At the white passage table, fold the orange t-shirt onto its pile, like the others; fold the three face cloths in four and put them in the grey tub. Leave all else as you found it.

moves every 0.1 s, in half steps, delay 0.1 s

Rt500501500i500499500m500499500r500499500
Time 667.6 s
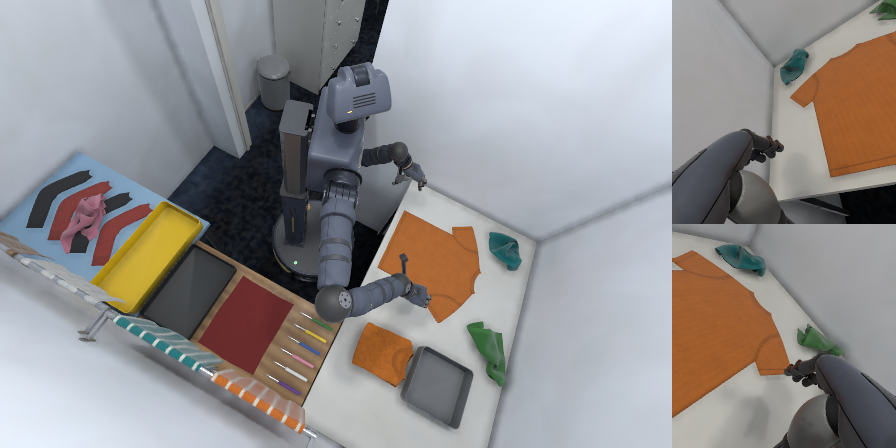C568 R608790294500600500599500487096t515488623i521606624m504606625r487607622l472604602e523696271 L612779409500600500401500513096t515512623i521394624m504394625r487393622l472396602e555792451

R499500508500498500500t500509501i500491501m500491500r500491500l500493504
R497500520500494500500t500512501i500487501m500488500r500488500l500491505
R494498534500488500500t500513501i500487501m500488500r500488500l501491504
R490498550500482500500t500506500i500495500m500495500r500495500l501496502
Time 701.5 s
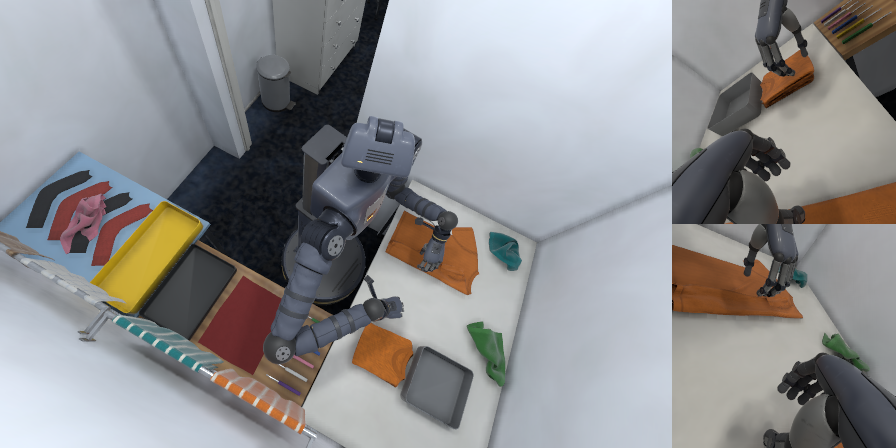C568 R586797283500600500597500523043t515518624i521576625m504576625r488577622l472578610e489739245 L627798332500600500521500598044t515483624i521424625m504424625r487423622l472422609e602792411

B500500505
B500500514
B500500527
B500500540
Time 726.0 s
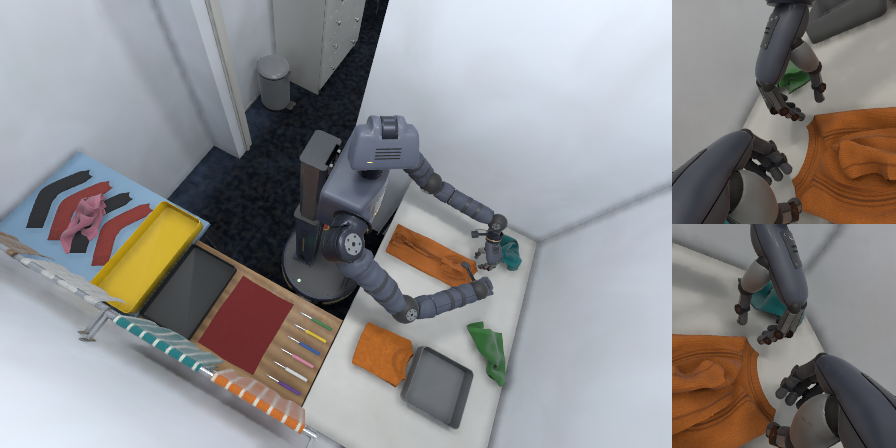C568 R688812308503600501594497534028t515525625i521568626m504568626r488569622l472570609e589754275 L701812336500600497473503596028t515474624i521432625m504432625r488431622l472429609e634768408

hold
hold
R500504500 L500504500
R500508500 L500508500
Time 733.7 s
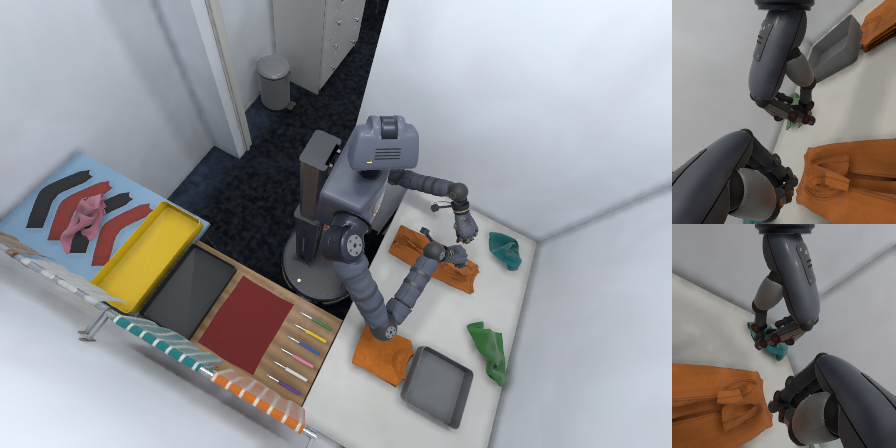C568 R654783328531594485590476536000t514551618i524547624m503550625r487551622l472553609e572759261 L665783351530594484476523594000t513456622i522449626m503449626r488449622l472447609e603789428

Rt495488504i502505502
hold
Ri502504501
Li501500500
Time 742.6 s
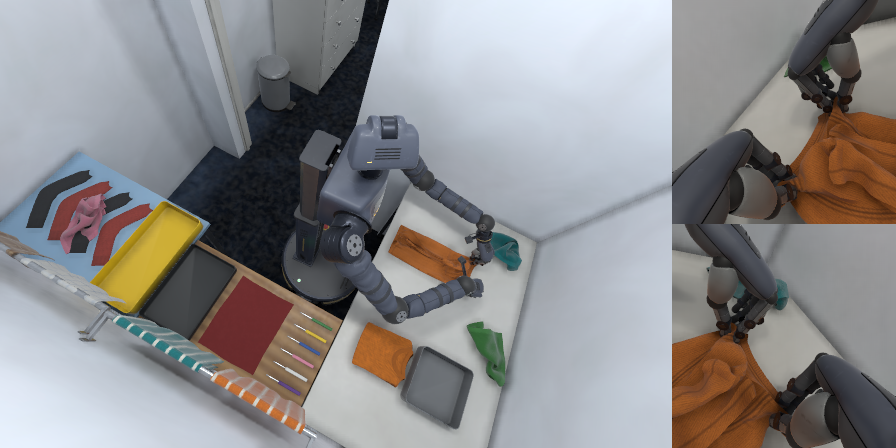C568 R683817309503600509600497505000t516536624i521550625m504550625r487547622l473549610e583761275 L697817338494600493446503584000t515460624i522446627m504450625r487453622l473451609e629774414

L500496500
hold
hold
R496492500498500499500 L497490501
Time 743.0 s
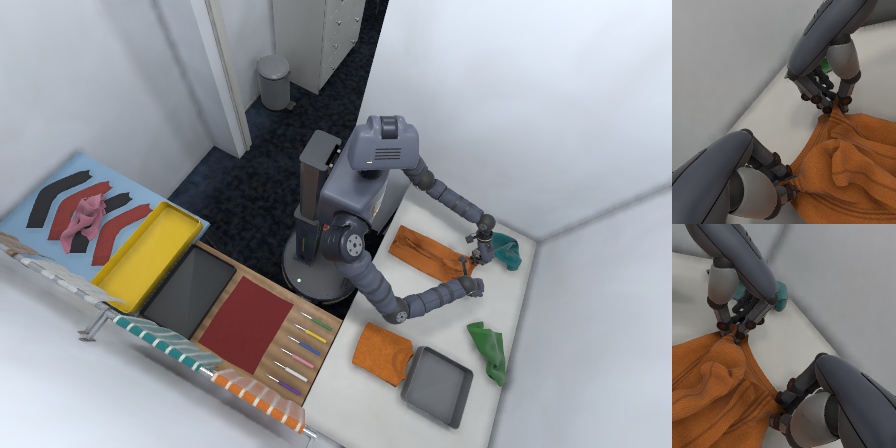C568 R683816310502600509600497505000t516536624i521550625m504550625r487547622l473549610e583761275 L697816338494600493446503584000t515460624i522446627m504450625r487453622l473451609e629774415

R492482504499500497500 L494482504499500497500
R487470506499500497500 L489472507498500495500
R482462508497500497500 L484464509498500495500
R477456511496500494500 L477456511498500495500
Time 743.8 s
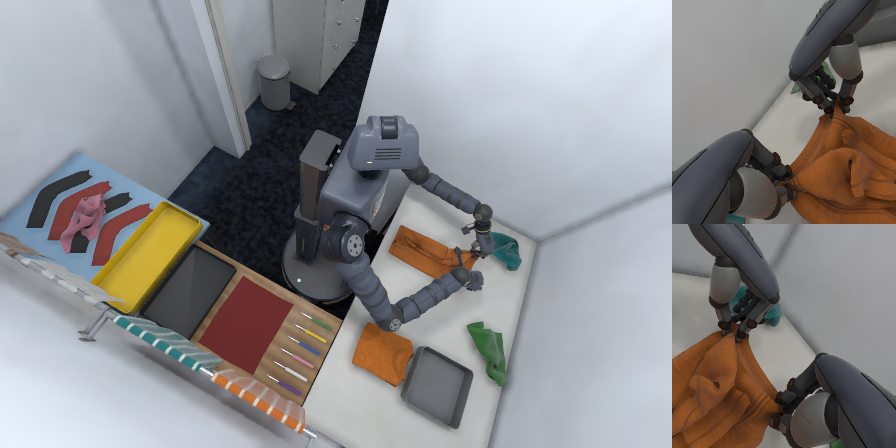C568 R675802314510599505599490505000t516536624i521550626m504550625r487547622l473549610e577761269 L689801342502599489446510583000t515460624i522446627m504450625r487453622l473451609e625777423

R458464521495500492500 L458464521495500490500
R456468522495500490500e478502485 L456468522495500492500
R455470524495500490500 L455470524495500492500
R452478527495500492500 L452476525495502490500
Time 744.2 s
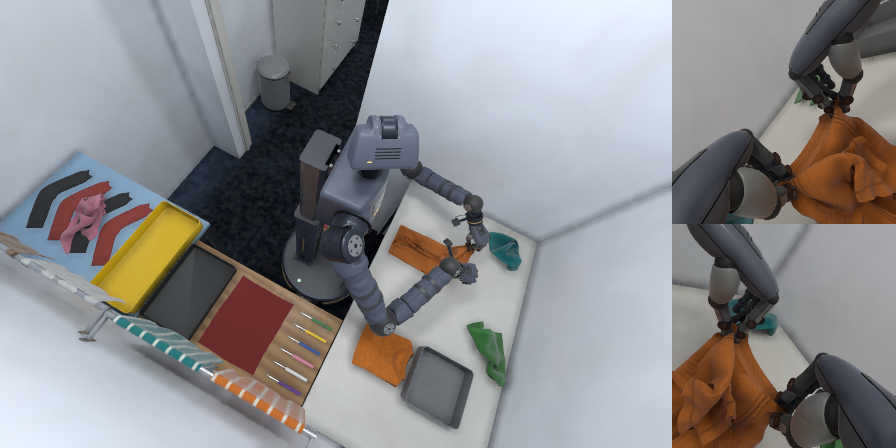C568 R666794318518598501598482506000t516536624i521550626m504550625r487547622l473549610e572762265 L680794347509598485447518583000t515460624i522446627m504450625r487453622l473451609e619780431

R450484526495500490500 L450484526495502490500
R447488527493500489500 L447488527493500489500
R445490527493500489500 L447490527493500489500
R447492527493500489500 L447492527493500489500
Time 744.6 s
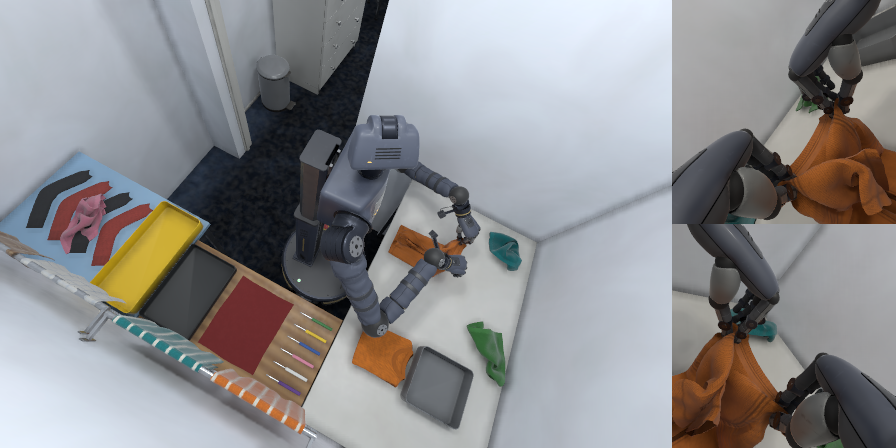C568 R655790324526596497596474507000t516536624i521550626m504550626r487547622l473549610e566766264 L669790352518596481449526582000t515460624i522446627m504450626r487453622l473451609e611782441

R447496527493500489500 L447496527495500490500
R447502527493500489500e473518503 L447502527496500488500e436508540
R447508527493500489500 L449508528494500487500e430506540
R450518526493500489500 L450518526493500489500
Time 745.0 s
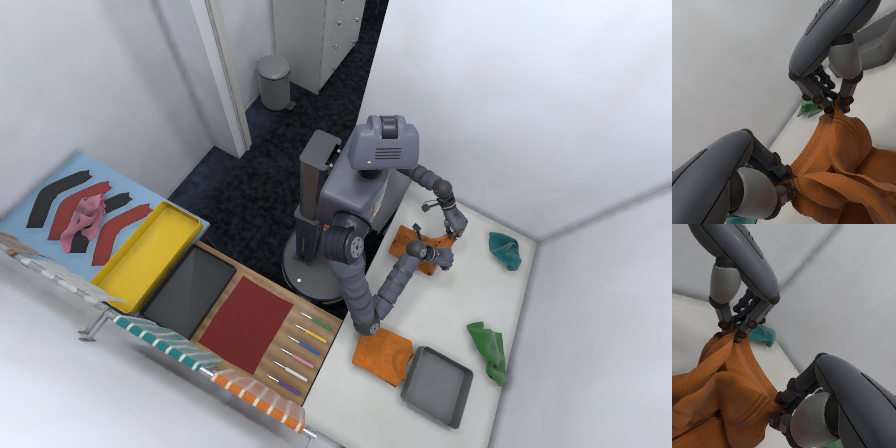C568 R643789330535593492594466508000t516536624i521550626m504550626r487547622l473549610e560770265 L658789358527594477452534581000t515460624i522446627m504450626r487453622l473451609e598784450

R452526525495500490500 L452526525495500490500
R455530524495498490500 L453530523495500490500
R456534522493498489500 L456534522493500489500
R456538522493500489500 L458538523495500490500
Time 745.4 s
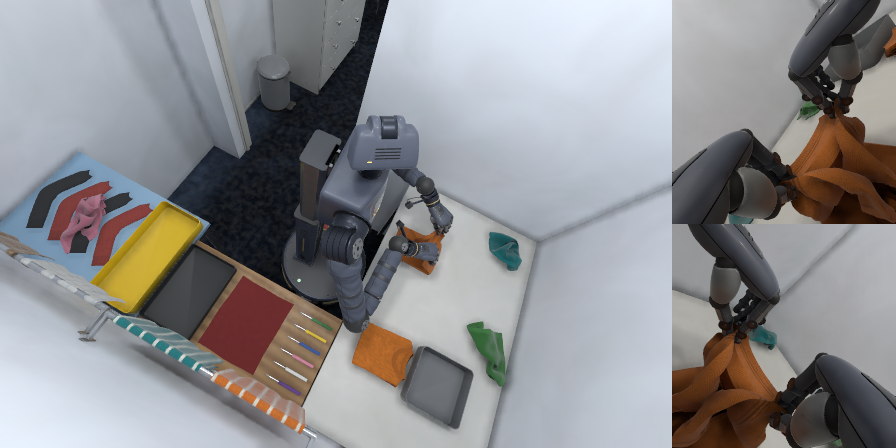C568 R633795335543590489590458510000t516536624i521550626m504550626r487547622l473549610e552776268 L647795363534590472455542579000t515459624i522446627m504450626r487453622l473451609e581783459

R458540521495500490500e463516514 L460540522495500490500
R463542518496500492500e468512512 L463542520495500490500
R466546517496500492500e467514514 L465546519496500492500
R468548518495500492500e467514515 L467548515495500492500
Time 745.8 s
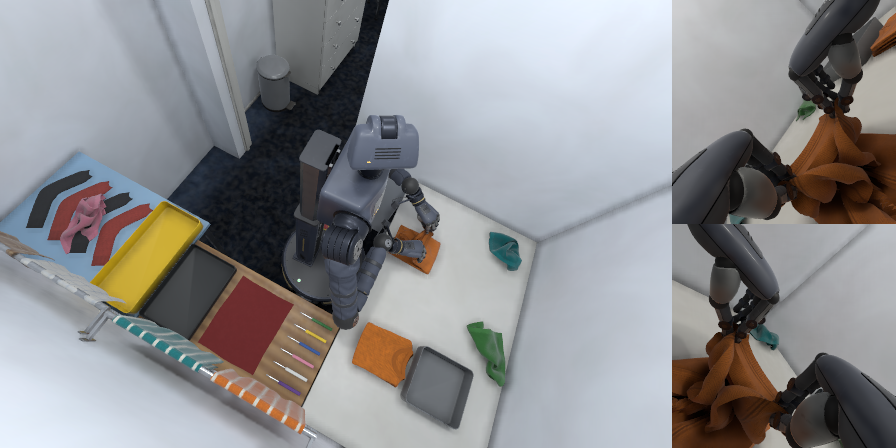C568 R624804340549586485587452512000t516536624i521550626m504550626r487547622l473549610e543780271 L639804368541586469458548577000t515459624i522446627m504450626r487453622l473451609e565778466

R468548516495500492500e470512517 L468548516495500492500
R471544515495500492500e474512514 L473544516496500492500
R477538511495500492500e481510512 L477538511496500492500
R485530507496500492500 L485530507496500492500
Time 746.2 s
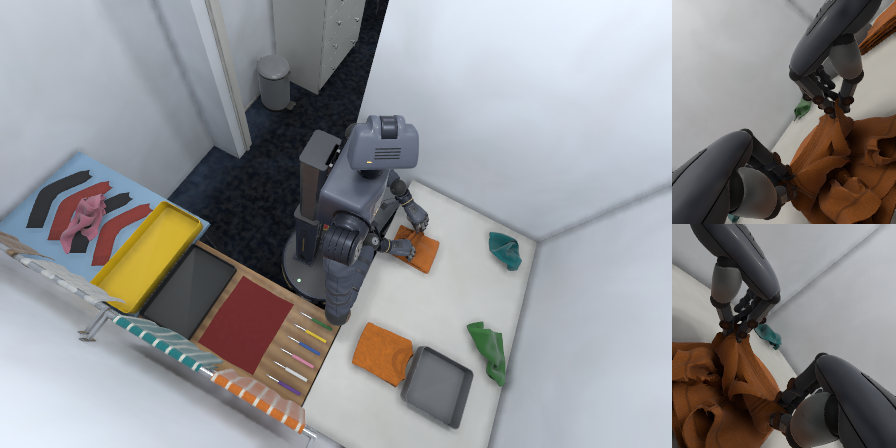C568 R618814343555582482584447514000t516536624i521550626m504551626r487547622l473549610e537783274 L632813371546582466462553576000t515459624i522446627m504450626r487453622l473451609e555774468

R490522505498500495500 L492522505498500495500
R497510503 L495512502
hold
hold
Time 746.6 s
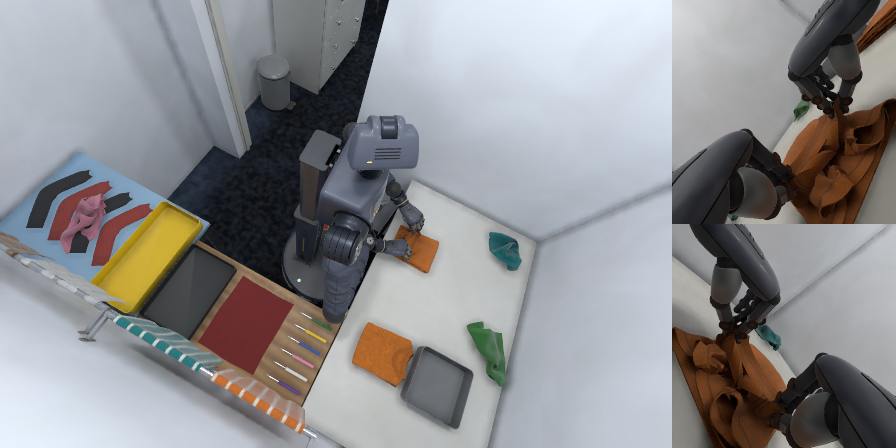C568 R616817344558579481582444515000t516536624i521550626m504550626r487547622l473549610e534784276 L630817372549580465464555575000t515459624i522446627m504450626r487453622l473451609e552773468

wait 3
R501500498
hold
R499500497
hold
R500500500
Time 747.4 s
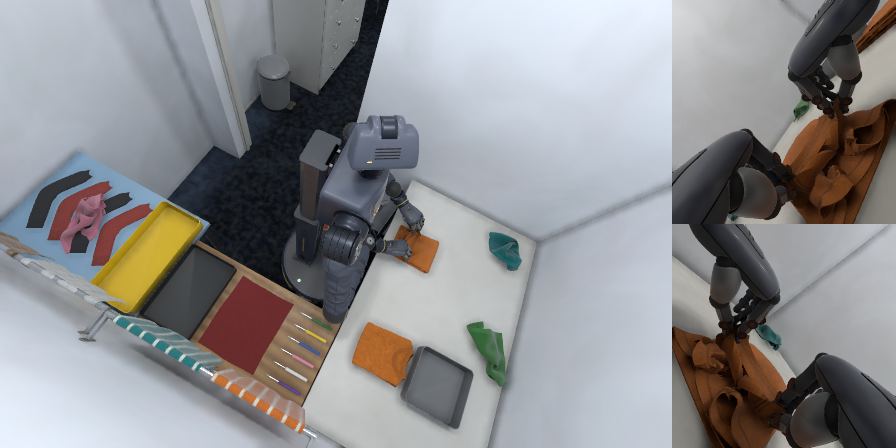C568 R616817343557580481582444515000t516536624i521550626m504551626r487547622l473549610e534784275 L630817372549580465463555575000t515459624i522446627m504450626r487453622l473451609e551773468

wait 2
R497500501 L499500502
R492500504 L494500504
R487498506 L489498507
R486498508 L486498508
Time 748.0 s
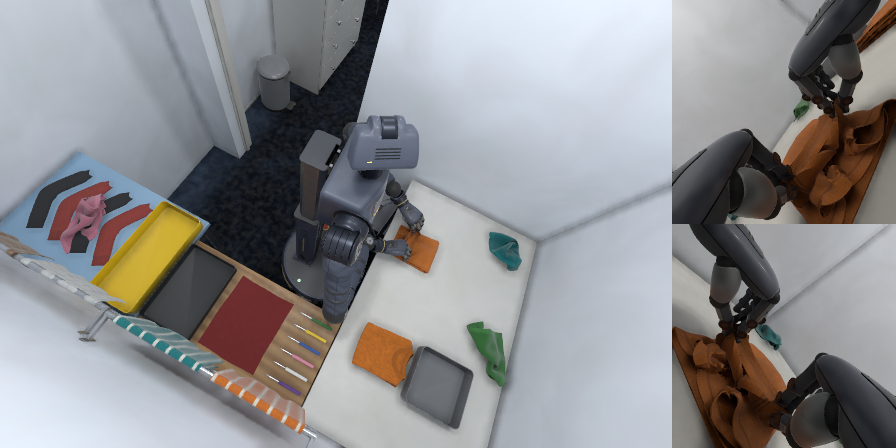C568 R616817344557580481582445515000t516536624i521550626m504551626r487547622l473549610e534784276 L630817372549580465463555575000t515459624i522446627m504450626r487453622l473451609e551773468

R485498507 L486498508
R485498505 L486498508
R488500504 L487498506
R492500504 L490500503
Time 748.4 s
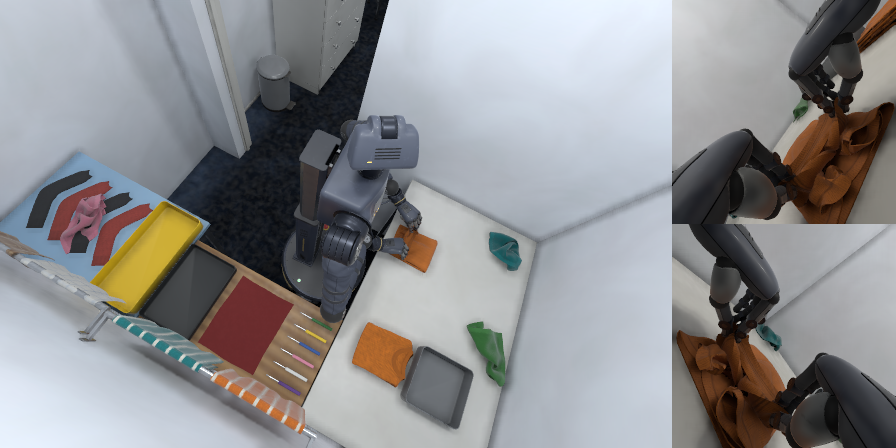C568 R613817345557580481582444515000t516536624i521550626m504551626r487547622l473549610e532784277 L627817374549580465463555575000t515459624i522446627m504450626r487453622l473451609e548771470

R497500503
hold
hold
hold
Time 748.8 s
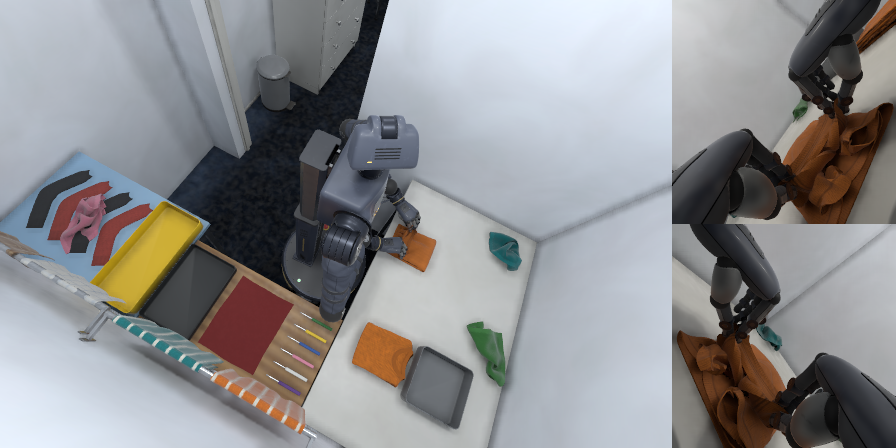C568 R612817346557580481582445515000t516536624i521550626m504551626r487547622l473549610e532785277 L626817374549580465463555575000t515459624i522446627m504450626r487453622l473451609e547770470

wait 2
R498498499t505541477i497476487m501489493r500502500l499502500 L499498502t506460476i496528486m501511493r500498500l499498501
R498496499t502522490i499495497m500501497r500509501l499507500 L499496502t502480490i498512494m500499497r500492500l497490502
R497496501t500497499i500511500m498513500r500521502l498519501 L497496501t500507499i499491500m500487500r499482500l499483501
R497496501t499487501i500517500m497514500r500520500l500517500 L497496501t500517500i499487499m500483500r500480500l500483500
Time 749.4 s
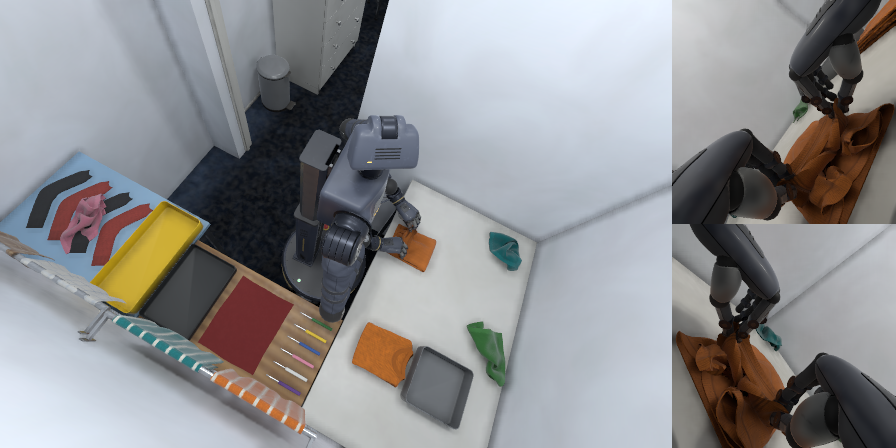C568 R611817346557580481582445515000t516538623i521553626m506554625r487553622l472553610e531785277 L626816374549580465463555575000t515459624i522445627m504447625r487448622l471445610e547770470

R497496501t499483502i499517499m499516501 L497496501t500520501i499483498m500483500l501489499
R499496502i499511499m500509500l501507499 L497496501t500513501i500490499m500491500l501493499
R499496502t500496500i500503500m500503500 Lt500504501i500497500m500497501
R499496502 L500496500m500501500
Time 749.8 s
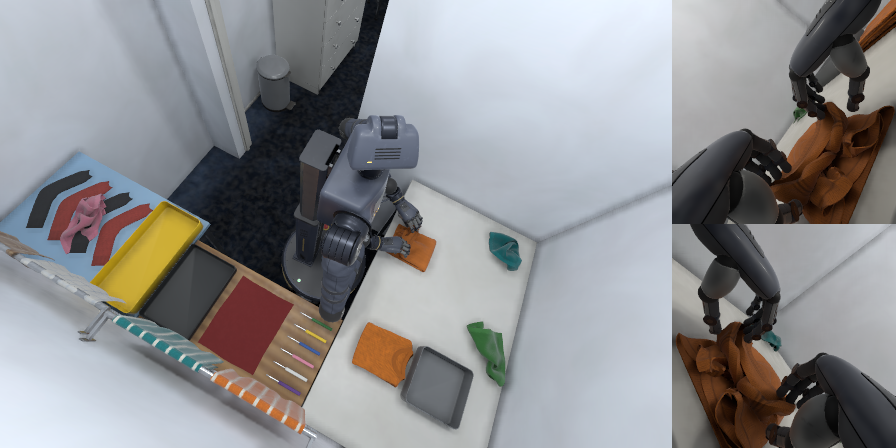C568 R611816346557580481582445515032t515523625i521570625m504571625r487569622l472570609e531785277 L625816375549580465463555575033t515477624i521429625m504429625r487431622l472430609e547769470

R498496499t500501500 L497496501t500499500
R498496499i500499500 L497496501i500501500m500501500
hold
hold
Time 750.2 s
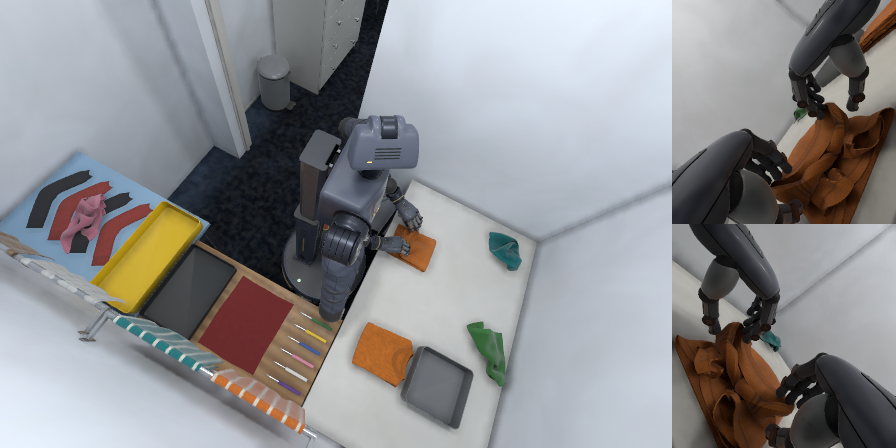C568 R611815346557580481582445515031t515524625i521570626m504570625r487570622l472571609e531785277 L625815375549580465463555575030t515476624i521431626m504431625r487430622l472428609e546769471

hold
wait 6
Le490502492
hold
Le487502489
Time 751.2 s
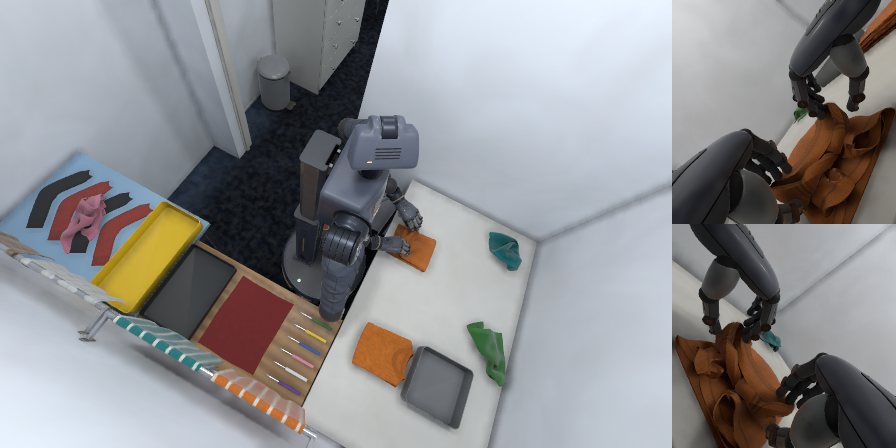C568 R611815346557580481582445515031t515524625i521569625m504570625r487570622l472571609e531785277 L625815375549580465463555575030t515476624i521431625m504431625r487430622l472428609e545769470

Le483502487
Le484504486
Le484504486
Le481504482
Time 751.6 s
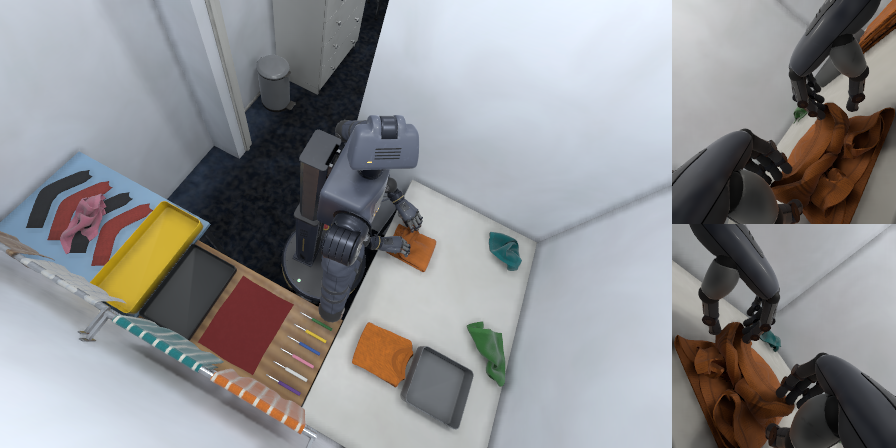C568 R611815346557580481582445515031t515524625i521569625m504570625r487570622l472571609e531785277 L625815375549580465463555575030t515476624i521431625m504431625r487430622l472428609e542769467

Le478504479
Le472504473
Le465506462
Le465506457
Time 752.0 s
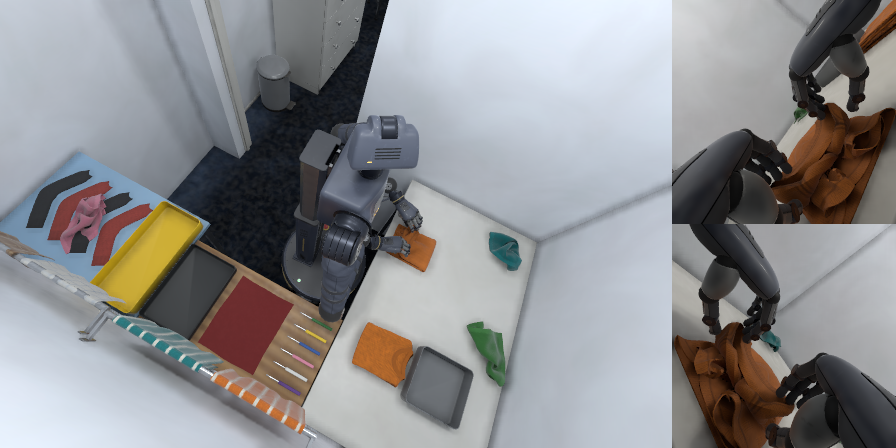C568 R611815346557580481582445515031t515524625i521569625m504570625r487570622l472571609e531785277 L625815375549580465463555575030t515476624i521431625m504431625r487430622l472428609e537770463

Le478504473
Le493500491
hold
hold
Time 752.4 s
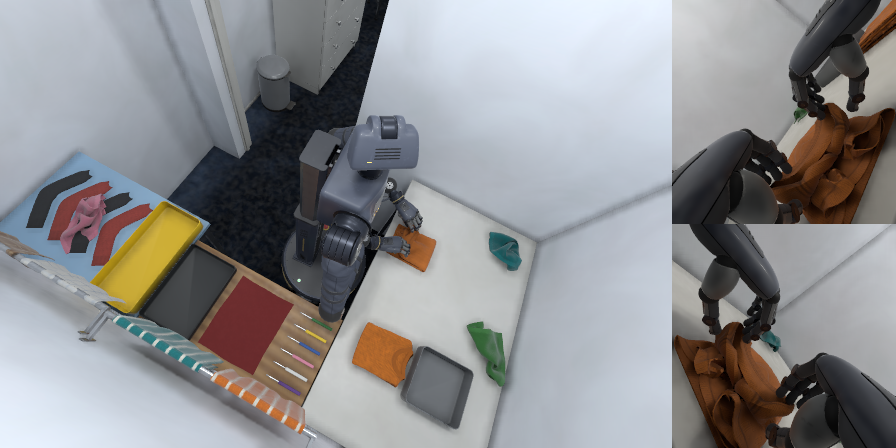C568 R611815346557580481582444515031t515524625i521569625m504570625r487570622l472571609e531785277 L625815375549580465463555575030t515476624i521431625m504431625r487430622l472428609e533771457

hold
hold
R501492503503500503500t500506500i500495500m500495500r500495500l500495500 L500492496501500503500t500495500i500505500m500505500r500506500l500505500
R505484504503500510500 L499484491504502506500
R509478503503500514500t500506500i500494500m500495500r500495500l500495500e522500499 L499478487510502512500t500495500i500506500m500506500r500506500l501505500
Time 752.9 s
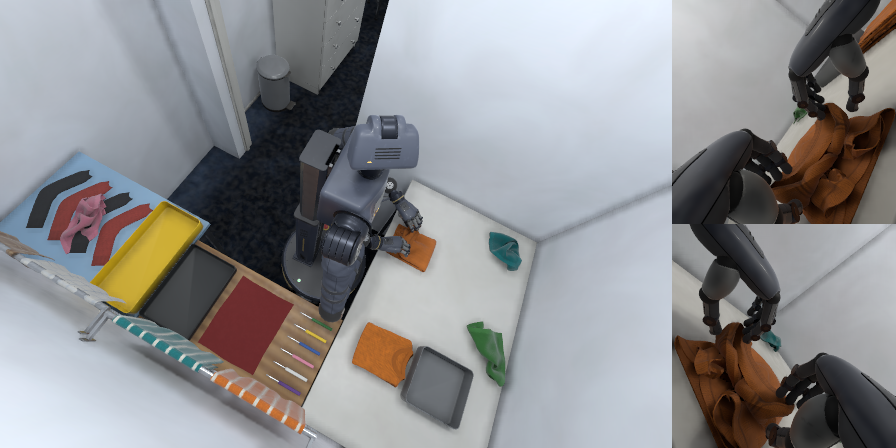C568 R611814347557580481582445514028t515525625i521568626m504568625r487568622l472570609e531785277 L625814375548580465463555575028t515475624i521432626m504432626r487432622l472430609e531771455

R511474504506500519500t500505500i500495500m500495500r500495500l501495500 L501472485513502516500t500496500i500505500m500505500r500504500l501505500e478520421
R515476501507498526500t501516495i500491497m500495498r500494500l501494500 L507476486516500521500t500496500e504528437
R520480499509498529500t504532486i499483493m500491496r500494500l500494500 L514482486519500524500t500499500m500501500r500504500l500505500e529538449
R527488491511498528500t500498500i500501500m500501500r500499500l500499500 L525490484516500525500t500493498i500505499m500503499r500507500l500507500e556548459
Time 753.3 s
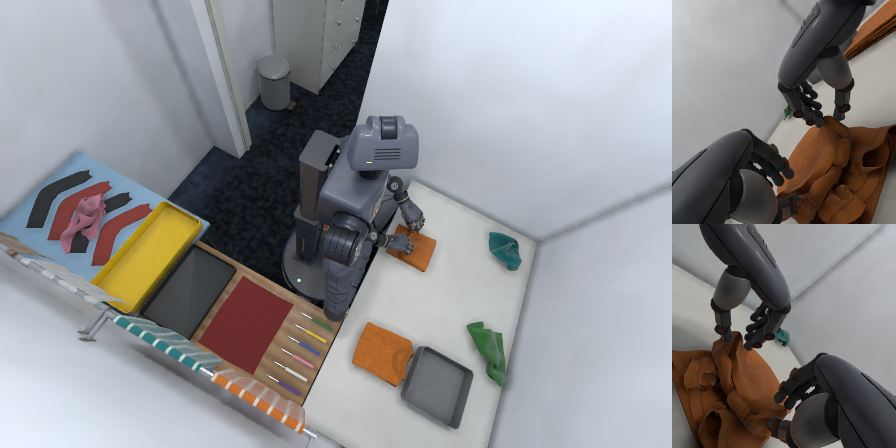C568 R613810347544588485590458513010t515535624i521560625m504561625r487561622l473563609e537785277 L625809372538588473458543580015t515469624i521439626m504439626r487438622l473437609e528776439

R536496483514500526500t500499501i500500501m500500501r500497500l500497500 L535496481514500526500t500498500i500501500m500501500r500500499l500499500e579552470
R542498479513500524500t502508497i500493498m500498500 L540498478512500526500t500495499i500503499m500502499r500504500l500503500e597552480
R542498477511500523500t502514494r500499500l500499500 L542500479513502524500t500502501i500498500m500499500r500496500l500496500e605544486
R542500477513500524500t499489503i500505501m500502501r500504500l500504500 L542500479513502524500e609536487
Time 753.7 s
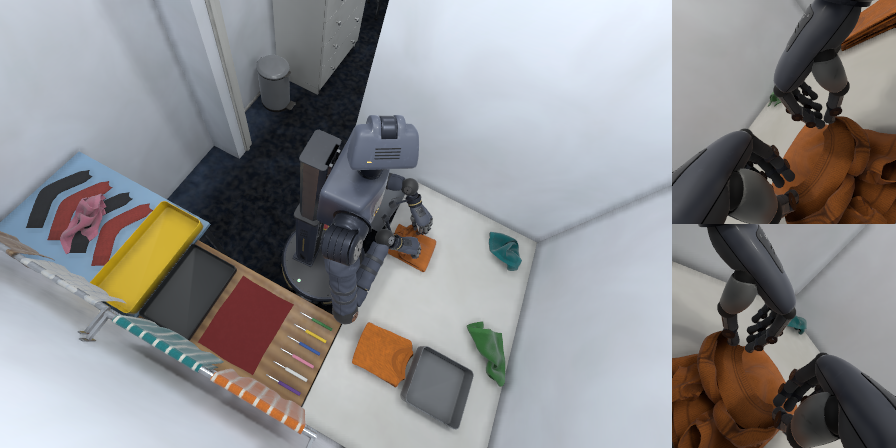C568 R619808345526596493596475510000t516544621i521555624m504558624r487557622l472559609e545782275 L631808368520596483452525584009t515465624i521442625m504441625r487442621l472440609e544787432

R539502480514500525500t499487504i500505502 L539502480513500524500e610526491
R532516484511500521500 L532516482511500521500e593516502
R526528486509500516500 L526528486509500516500e572506512
R516534491507500511500 L518534492506500513500e553500519
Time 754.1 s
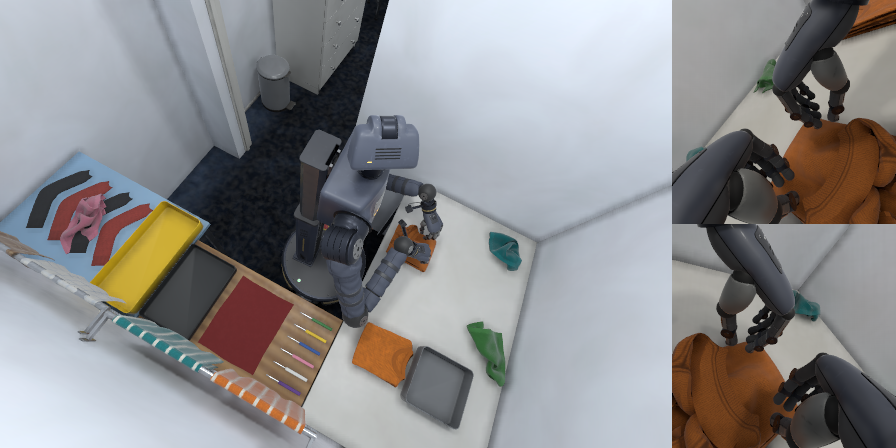C568 R627810341508600502599492509010t515535624i521560625m504560625r487561622l472562609e552779272 L639810364503600492449508586012t515467624i521440625m504440625r487439622l472437609e567793431

R508532495505500508500 L510532495505500510500e538496525
R505526498504500508500 L505524498e526496522
R503518497 L501518498501500503500e517496517
R501508498 Le509498510
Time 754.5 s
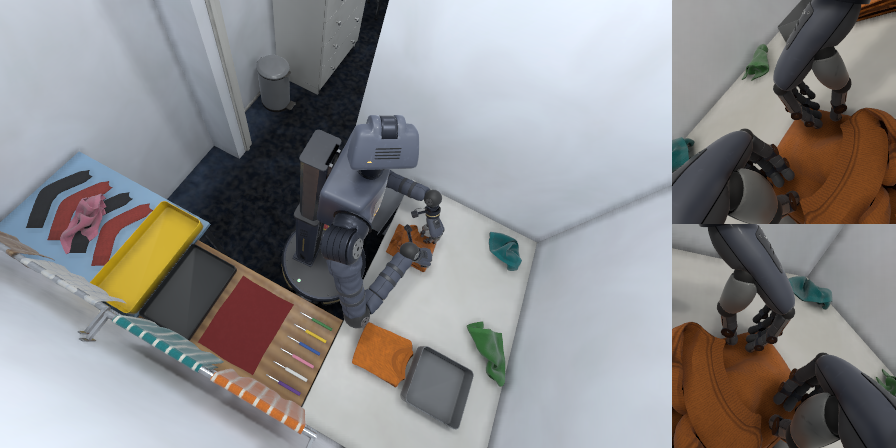C568 R630817339500600506600499509012t515534624i521560626m504560625r487561622l472563609e553778272 L642817363495600496449501586012t515467624i521440625m504440625r487439622l472437609e576792435

L500502500
hold
R499500502
hold
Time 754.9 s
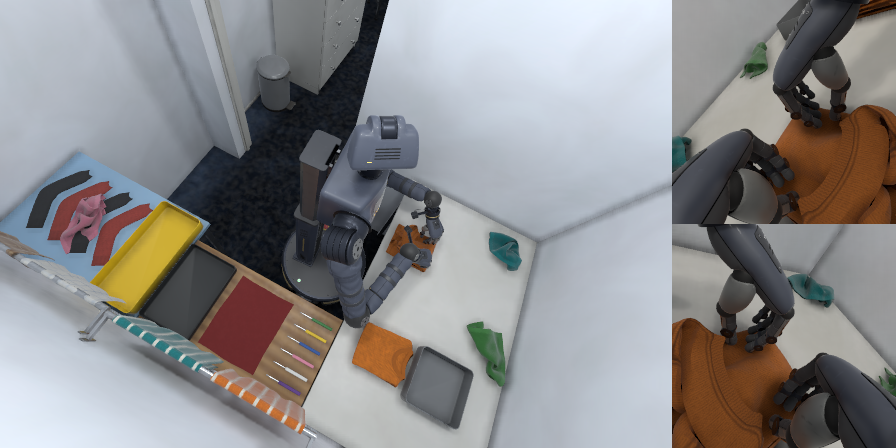C568 R630818339500600507600500509012t515534624i521560626m504560625r487561622l472563609e553778272 L642818363494600496449500586012t515467624i521440625m504440625r487439622l472437609e577792437

R497500503 L496500500
R492500504 L492500504
R485500507 L486498508
R482500508 L481498510
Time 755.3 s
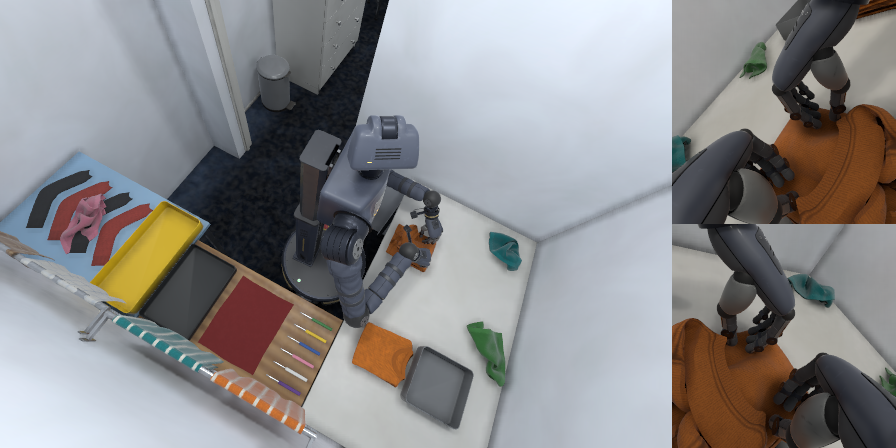C568 R629818340500600507600500509012t515534624i521560626m504560625r487561622l472563609e553779272 L641818363494600496449500586012t515467624i521440625m504440625r487439622l472437609e577792437

R479500511 L477500511
R475500514 L476500513
R474500514 L474500514
R474500514 L474500514
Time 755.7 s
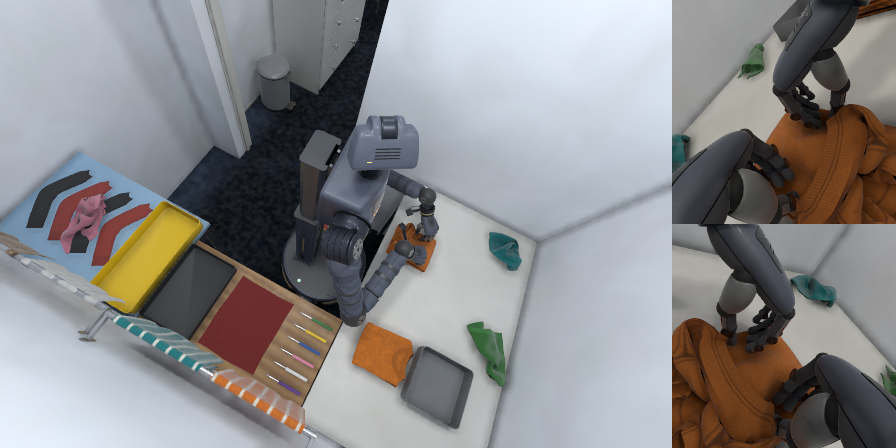C568 R624818342500600507600499509012t515534624i521560626m504560625r487561622l472563609e550780273 L636818366494600496449500586012t515467624i521440625m504440625r487439622l472437609e572791440

R474498514499500497500 L474498514499500497500
R474496514498500495500 L474498514498500495500
R474498514498500495500 L474498514498500495500
R474496514498500495500 L474496512498500495500
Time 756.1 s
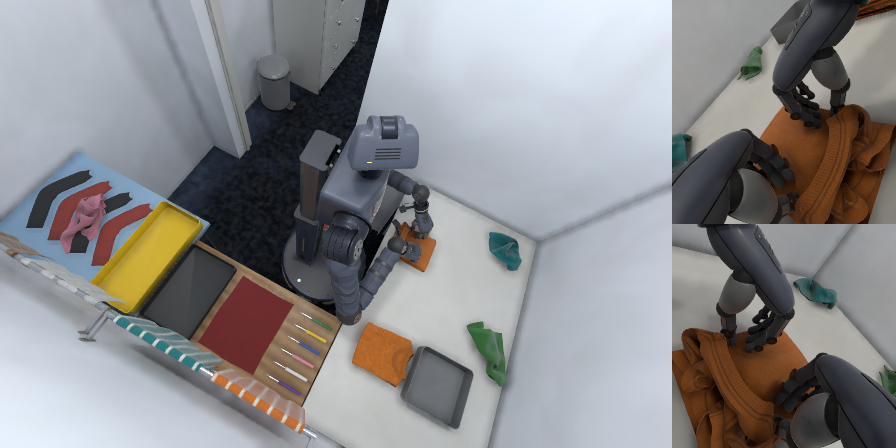C568 R618818345502600505600497509012t515534624i521560626m504560625r487561622l472563609e547782274 L630818369497600495449503586012t515467624i521440625m504440625r487439622l472437609e566789445

R477496511 L477496511
R481496510499500497500 L481496510499500497500
R485500507499500497500 L486498510499500497500
R489500507 L489500507e482494504
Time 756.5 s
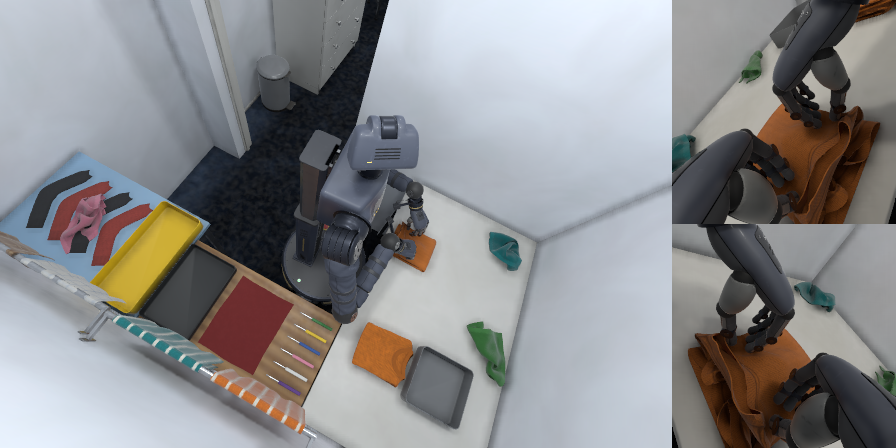C568 R613817348505600504599495509012t515534624i521560626m504560625r487561622l472563609e543783276 L625817371500600494449505586012t515467624i521440625m504440625r487439622l472437609e559787449

hold
L498500499
R500500500
hold
